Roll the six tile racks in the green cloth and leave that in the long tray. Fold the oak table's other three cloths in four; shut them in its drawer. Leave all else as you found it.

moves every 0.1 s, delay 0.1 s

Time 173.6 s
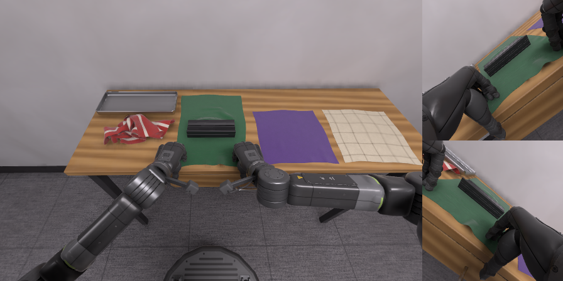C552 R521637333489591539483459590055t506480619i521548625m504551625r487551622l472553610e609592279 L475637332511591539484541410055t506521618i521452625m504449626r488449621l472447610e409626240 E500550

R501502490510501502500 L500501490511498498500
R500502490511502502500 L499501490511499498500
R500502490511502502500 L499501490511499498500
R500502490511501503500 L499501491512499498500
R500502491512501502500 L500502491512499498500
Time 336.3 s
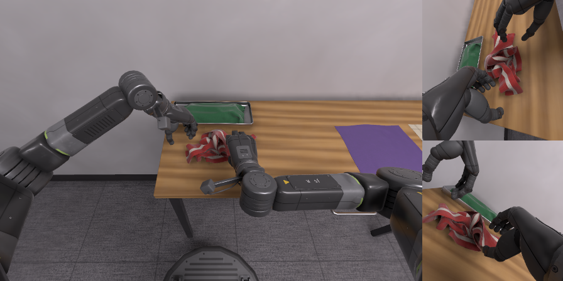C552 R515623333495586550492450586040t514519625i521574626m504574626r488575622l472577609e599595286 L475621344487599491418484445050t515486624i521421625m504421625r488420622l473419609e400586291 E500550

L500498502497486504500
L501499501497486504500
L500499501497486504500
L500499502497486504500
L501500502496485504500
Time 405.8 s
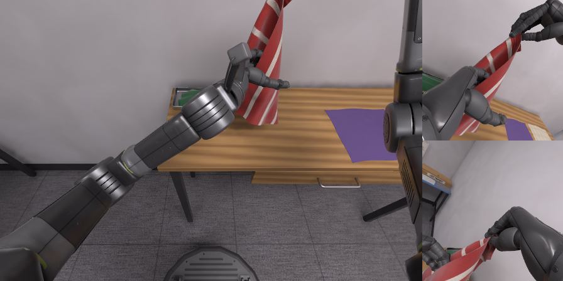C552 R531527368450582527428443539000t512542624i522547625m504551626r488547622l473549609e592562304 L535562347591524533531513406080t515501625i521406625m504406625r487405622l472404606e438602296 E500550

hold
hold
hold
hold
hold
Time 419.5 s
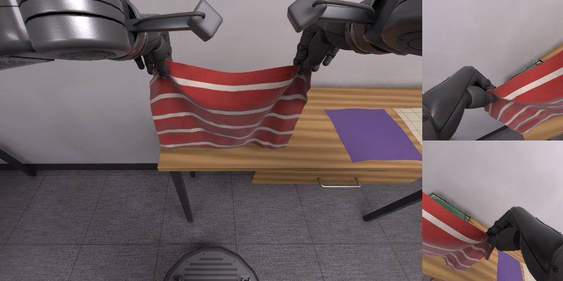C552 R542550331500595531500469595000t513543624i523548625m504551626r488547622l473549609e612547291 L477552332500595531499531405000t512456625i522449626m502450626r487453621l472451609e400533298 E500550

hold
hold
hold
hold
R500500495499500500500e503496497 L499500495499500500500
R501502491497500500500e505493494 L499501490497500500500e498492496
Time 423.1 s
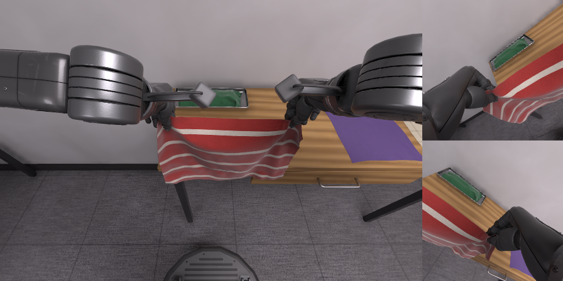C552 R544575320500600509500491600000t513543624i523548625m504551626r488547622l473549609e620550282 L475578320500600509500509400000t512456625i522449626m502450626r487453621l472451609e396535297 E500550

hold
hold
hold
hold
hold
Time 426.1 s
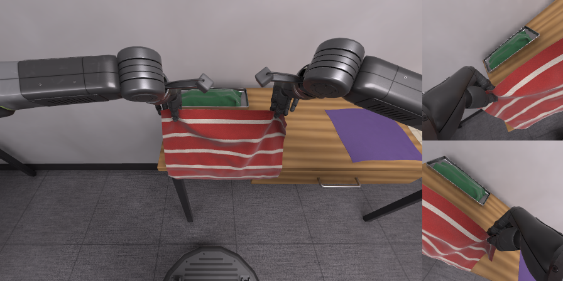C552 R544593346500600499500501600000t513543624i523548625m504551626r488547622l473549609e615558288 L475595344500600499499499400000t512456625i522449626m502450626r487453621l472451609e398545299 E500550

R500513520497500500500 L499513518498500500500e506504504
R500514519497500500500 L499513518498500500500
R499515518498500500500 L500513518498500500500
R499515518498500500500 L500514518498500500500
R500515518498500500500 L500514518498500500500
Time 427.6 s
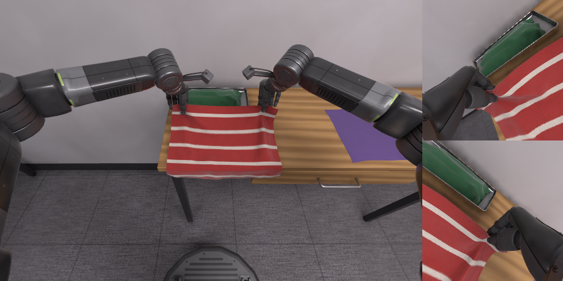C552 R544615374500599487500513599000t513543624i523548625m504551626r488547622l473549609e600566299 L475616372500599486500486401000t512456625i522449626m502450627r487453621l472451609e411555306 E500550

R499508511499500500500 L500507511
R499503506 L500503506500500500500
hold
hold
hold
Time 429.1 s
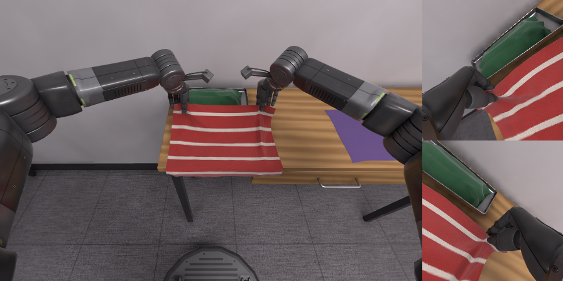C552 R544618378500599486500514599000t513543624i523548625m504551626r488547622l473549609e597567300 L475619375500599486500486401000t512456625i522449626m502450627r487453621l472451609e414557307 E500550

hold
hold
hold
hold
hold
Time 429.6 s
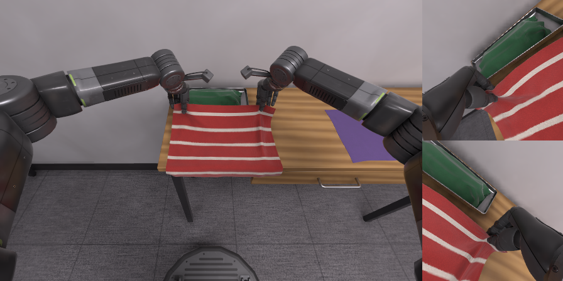C552 R544618378500599486500514599000t513543624i523548625m504551626r488547622l473549609e597567300 L475619375500599486500486401000t512456625i522449626m502450627r487453621l472451609e414557307 E500550

hold
hold
hold
hold
hold
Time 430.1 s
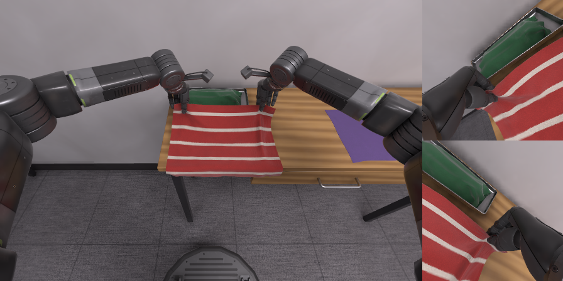C552 R544618378500599486500514599000t513543624i523548625m504551626r488547622l473549609e597567300 L475619375500599486500486401000t512456625i522449626m502450627r487453621l472451609e414557307 E500550

hold
R500501505 L499501505
R500503511 L499503511
R500505517 L499504517
R500504520 L500504519
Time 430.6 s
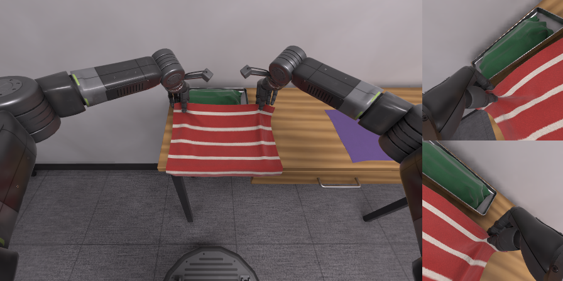C552 R544619382500599486500514599000t513543624i523548625m504551626r488547622l473549609e594567302 L475620379500599486500486401000t512456625i522449626m502450627r487453621l472451609e416558308 E500550

R500503517500501499500 L500502517
R500500513 L499501513
L499499506501500500500
R500496500502500500500 L499498500
R500492493503500500500 L500493494502500500500
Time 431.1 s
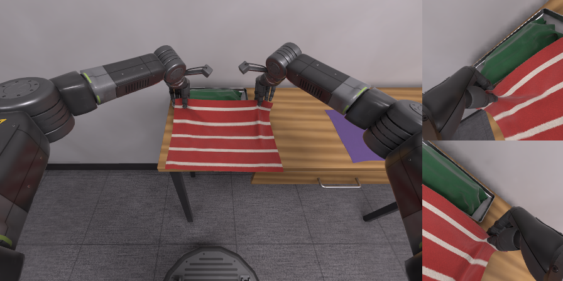C553 R544620387500599486501514599000t513543624i523548625m504551626r488547622l473549609e590567304 L475621384500599486499486401000t512456625i522449626m502450627r487453621l472451609e420559309 E500550

R500488487503500500500 L499489489504500500500
R499484482504500500500 L500486484505500500500
R499483479505500500500 L499486481505500500500e482490494
R500484478506500500500 L499486480505500500500
R500486477506500500500e520495488 L499488479506500500500
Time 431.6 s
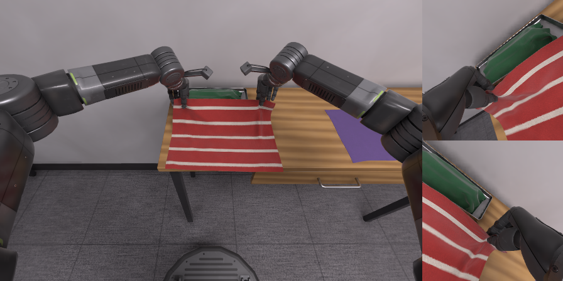C553 R544614381500600493501507600000t513543624i523548625m504551626r488547622l473549609e596566301 L475616379500600493499493400000t512456625i522450626m502450627r487453621l472451609e414556308 E500550

R500488475506500500500 L500490477507500499500
R499489472507500500500 L500491476508500499500
R499491470509500500500 L500492474509500500500
R499492469510500500500 L500494473509500500500
R500495469510500500500 L499496472510500500500
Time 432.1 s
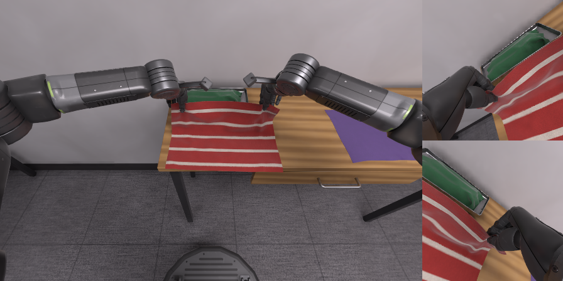C552 R544609368500600507501493600000t513543624i523548625m504551626r488547622l473549609e608566292 L475611367500600507500507400000t512456625i522450626m502450626r487453621l472451609e404555303 E500550

R500497469511500500500 L499498472511500500500
R500501469512500500500 L500501472513500500500e489505493
R500503469514500500500 L500503472514500500500
R500506469515500500500e514508481 L500506472515500500500
R500508469515500499500e513511481 L501507472515500500500
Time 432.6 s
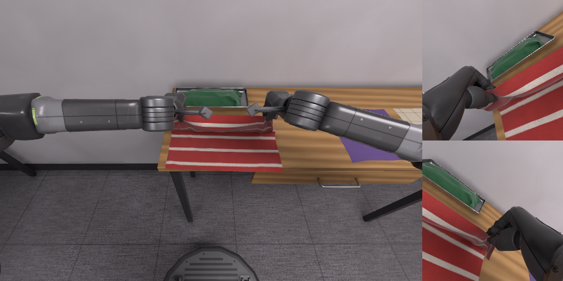C552 R545609356500597526501474597000t513543624i523548625m504551626r488547622l473549609e615569285 L475612357500596526500526404000t512456625i522450626m502450626r487453621l472451609e399557300 E500550

R500510470515500499500e512513481 L501508473515500500500
R500511472514500500500 L500509474514500500500
R500513474513500500500 L500512476513500500500
R500514475512500500500 L500514477513500500500
R500517476512500500500 L500516478512500500500e506522498
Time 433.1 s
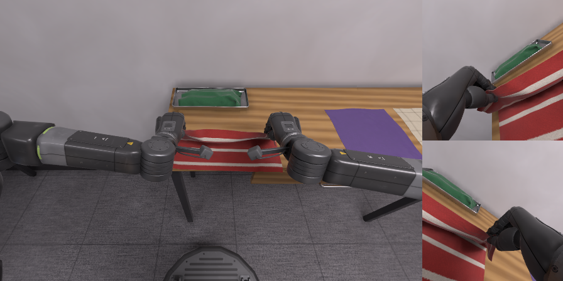C552 R545615342501587550501450587000t513543624i523548625m504551626r488547622l473549609e620577275 L475617344500587550500550413000t512456625i522450625m502450626r487453621l472451609e398568298 E500550

R500519478512500500500 L500517479511500500500e507521498
R500518482510500500500 L500516483509500500500e507519498
R500513487507500500500 L500512488507500500500e506516498
R499507493 L500507494
hold
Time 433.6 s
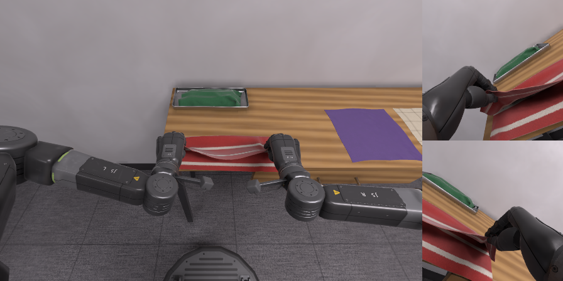C552 R545622335500579561501439579000t513543624i523548625m504551626r488547622l473549609e621584269 L475623338500579561500561421000t512456625i522450625m502451626r487453621l472451609e400576297 E500550

hold
hold
R500499500
hold
hold
L500499500
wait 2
R501501498501500500500 L499500498501500500500
R502503496502499500500 L498502497502500500500
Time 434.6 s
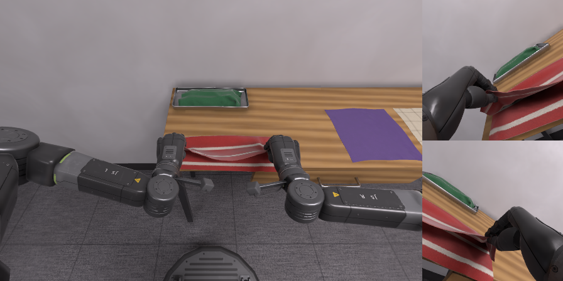C552 R545622335500579561501439579000t513543624i523548625m504551626r488547622l473549609e621584269 L476623338500579561500561421000t512456625i522450625m502451626r487453621l472451609e400576297 E500550

R502506493503499500500 L497505495503500500500
R502508491503499500500 L496506494503500500500
R501509491503500500500 L496508493503500500500
R500509492503500500500 L496508493503500500500
R498510493 L497509494503500500500
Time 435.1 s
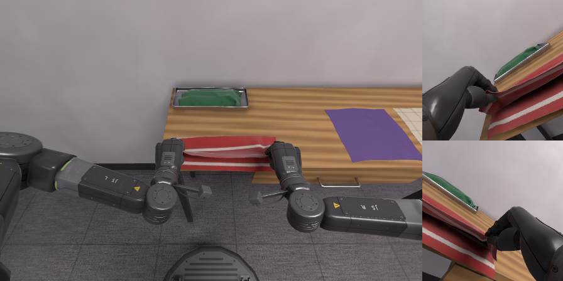C552 R546626332500576565500435576000t513543624i523548625m504551626r488547622l473549609e621586266 L474627335500576565500565424000t512456625i522450625m502451626r487453621l472451609e400580296 E500550

R497511493502500500500 L497509495
R497511494 L497509496502500499500e502505499
R497511495502500500500 L496510496e501505498
R497511496 L496511497502500500500e500508496
R496511496502500499500 L496511497e498511492
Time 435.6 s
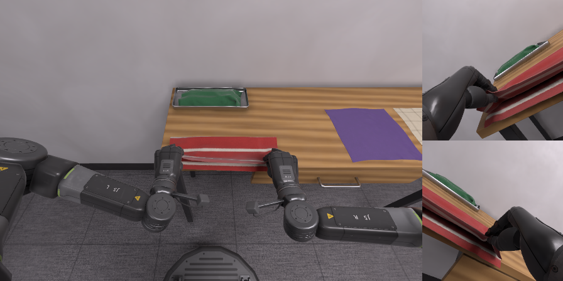C552 R545631329500574567500433574000t513543624i523548625m504551626r488547622l473549609e620590265 L473631334501574567500567426000t512456625i522451625m502451626r487453621l472451609e400583294 E500550

R496509496 L497509498502500500500e497511491
R497507498501500500500 L497507499e496510492
R498503499 Le497506495
hold
hold
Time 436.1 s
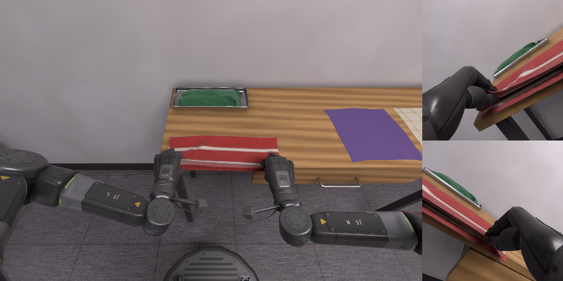C552 R544634328500573568500432573000t513543624i523548625m504551626r488547622l473549609e618592265 L472634333501573569500569427000t512456625i522451625m502451626r487453621l472451609e399587291 E500550

hold
Rr500501500 Lt506469486i497517492
Rt505519491i497492496m501496496r499505500l499504500 L499498499t505479491i498510495m502505496r500495501l499496500
R500497499t503501498i499505500m500506499r500508500l498513501 L499497499t503499497i499494500m502493498r500492500l499490500
R500496498t502488500i499514501m500513500r500519502l499513500 L499496498t503513499i500485501m502487499r500485500l500484500
R500496497t503485501i499516500m500512500r500514500l500513500 L500497498t504516500i499485501m501487500l500489500
R499497497t503486501i499513500m500508500l501506499 L500497496t503515500i499488499m501491500r500490500l500493500
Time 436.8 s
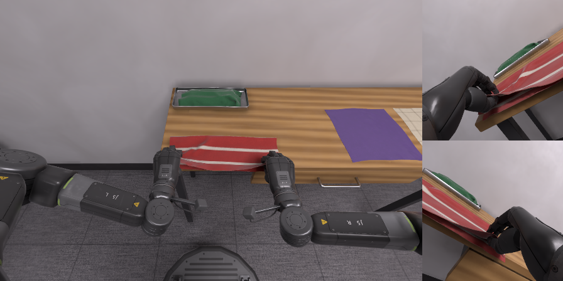C552 R544634328500573568500432573012t515534624i521560626m504562625r487563623l472563610e619592265 L472634333501573569500569427012t515466624i521438626m503439625r487440621l472437609e399586291 E500550

R500498495t501494501i500505500m500503500l501504499 L500498495t500506500i500496499m501496500l501496500
R500498493t500499500 L500498492t499501500i501500500m501500500
R500498490i500498500l500501500e501499499 L500498490i500502500
R500498488i500499500m500499500e501500499 L500498488i500501500e498507494
R499498487e501500497 L500498487e497509491
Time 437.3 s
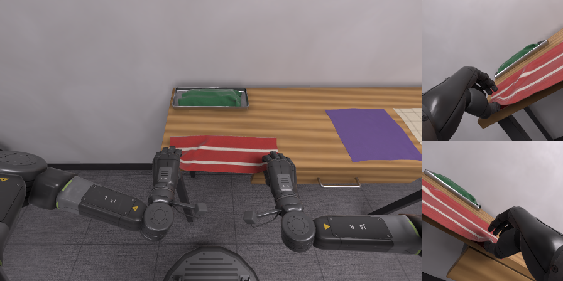C552 R544633324500573568500432573021t515529624i521564625m504565625r487565622l472567609e619592264 L472633329501573569500569427021t515471624i521436625m504436625r487435621l473433609e398588290 E500550

R500498486e501502495 L499498486e496511489
R499497485e501502495 L499497485e496510490
R500497485e501502495 L499498485e497510490
R499497485 L499497485e496512487
R500497485 L500497485e495514485
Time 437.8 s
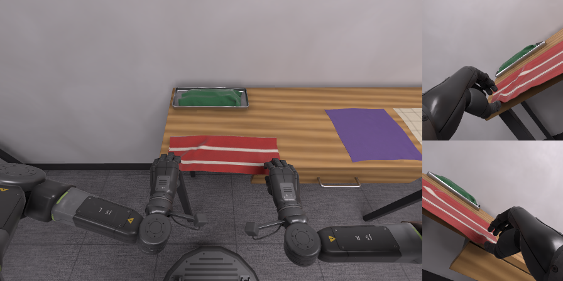C552 R544632318500573568500432573020t515529624i521564625m504564625r487565622l472567609e620592262 L472632323501573569500569427021t515471624i521435625m504436625r487435621l473433609e397592286 E500550

R499497486 L500497487e496513485
R500497490 L500497490e497509489
R499498494 L499498494e498505493
hold
hold
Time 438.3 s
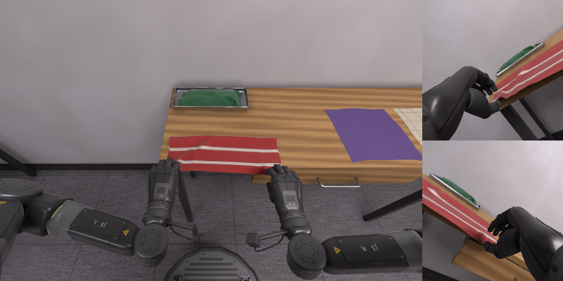C552 R544631313500573568500432573020t515529624i521564625m504564625r487565622l472567609e620593260 L472631318501573569500569427021t515471624i521435625m504436625r487435621l473433609e395597280 E500550

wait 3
R500500501 L500500500
L500501501
hold
R500499501
hold
hold
B500499500
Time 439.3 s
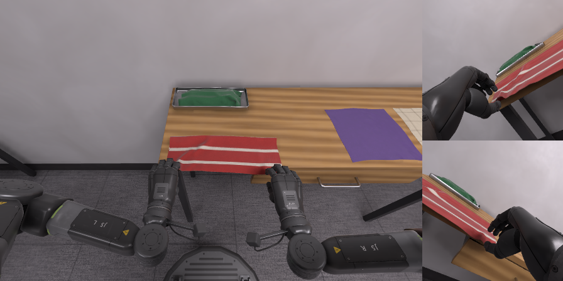C552 R544631313500573568500432573020t515529624i521564625m504564625r487565622l472567609e620593260 L472631318501573569500569427021t515471624i521435625m504436625r487435621l473433609e395597280 E500550

B496493500
B489482500
B482468499
B476457499
B471449499
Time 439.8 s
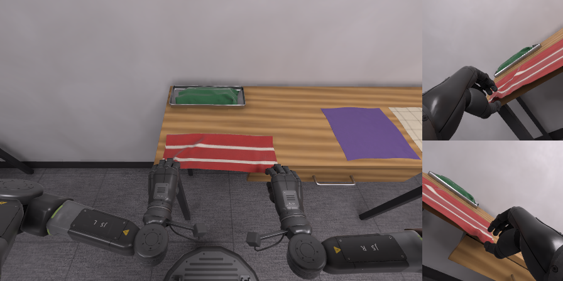C553 R545631313500573568500432573020t515529624i521564625m504564625r487565622l472567609e626592258 L473632318501573568500569427021t515471624i521435625m504436625r487435621l473433609e401597278 E500550

B470447499
B470447499
B473452499
L498500501 B478461499
B485473499
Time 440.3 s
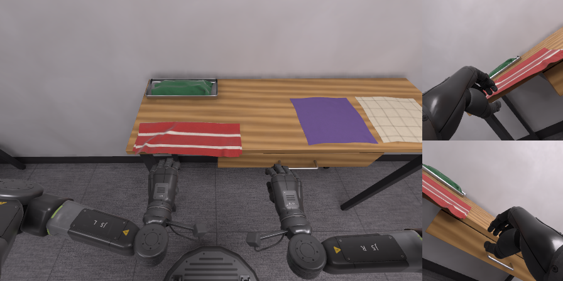C552 R543631313500573568500432573020t515529624i521564625m504564625r487565622l472567609e621593260 L471631318500573569500569427021t515471624i521435625m504436625r487435621l473433609e396597280 E500550

B492485500
hold
hold
hold
hold
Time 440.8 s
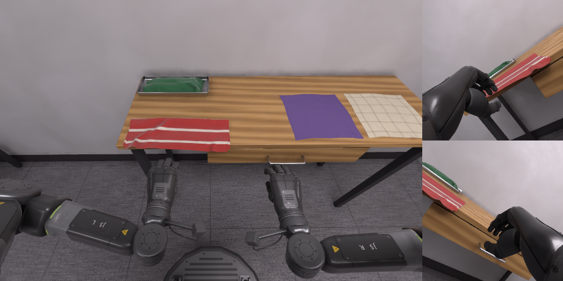C552 R543631313500573568500432573020t515529624i521564625m504564625r487565622l472567609e620593260 L471631318501573569500569427021t515471624i521435625m504436625r487435621l473433609e395597280 E500550

hold
hold
hold
hold
R500500501m500501500r500501500l500501500
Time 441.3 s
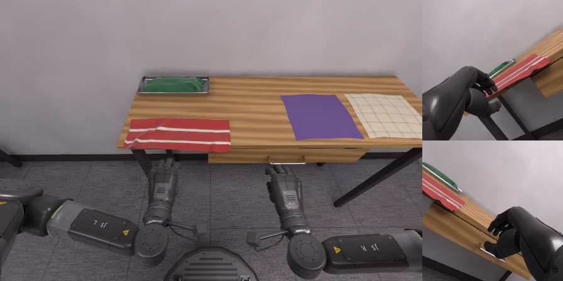C552 R544631313500573568500432573020t515529624i521564625m504564625r487565622l472567609e620593260 L472631318501573569500569427021t515471624i521435625m504436625r487435621l473433609e395597280 E500550

R504504503502500500500t500494500i500506500m500507500r500506500l500506500
R510509506505500500500t500491500i500509500m500509500r500509500l500509500
R517516510508500500500
R522520513511500500500t500496500
R524524515512500500500
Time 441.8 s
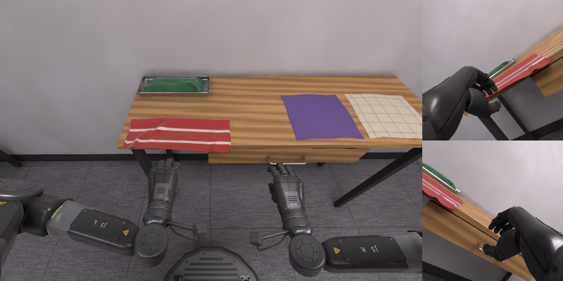C552 R548635316500568573500427568037t515521624i521573626m504573625r487574622l472575609e622592258 L472631318501573569500569427021t515471624i521435625m504436625r487435621l473433609e395597280 E500550

R524524515513500500500
R524524515513500500500
R524524515513500500500e494508503
R525524515512500500500e491510505
R525523516512500500500
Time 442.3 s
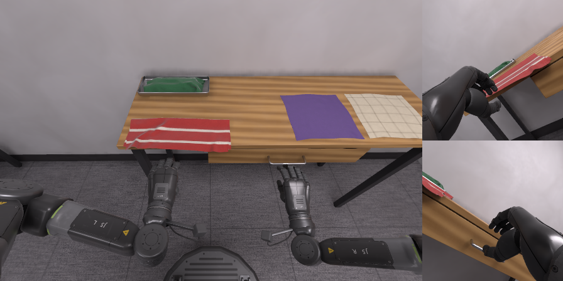C552 R560646324500550586500414550038t515520624i521573626m504573625r487574622l472576609e620595258 L472631318501573569500569427021t515471624i521435625m504436625r487435621l473433609e395597280 E500550

R525524516512501500500
R524523515512501500500
R520520513510501499500
R514514509507500499500
R507507506504500500500
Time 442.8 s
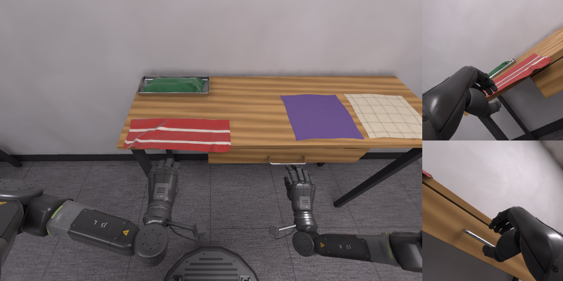C552 R571657331500533594500406533038t515520624i521573626m504573625r487574622l472576609e613603260 L472631318501573569500569427021t515471624i521435625m504436625r487435621l473433609e395597280 E500550

R503503502
hold
hold
hold
R500500503t500506500i500495500m500495500r500495500l500494500
R500500507
